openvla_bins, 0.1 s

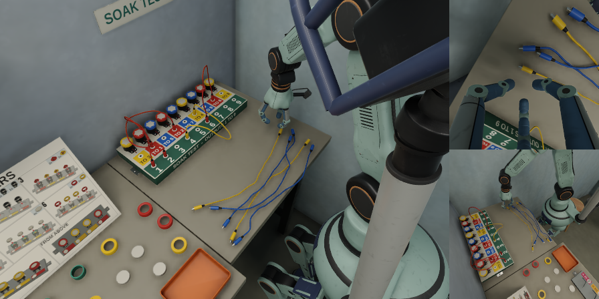R 179 -103 1032, 3 62 78, -49 69 -53, 36, tips 0 -27 147, 21 12 146, -23 13 147. Base. Camera 781, -3 -65 -76

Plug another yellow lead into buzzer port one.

128 126 126 127 134 134 64 128 128 128 128 128 128 128 128 128 128 128 128
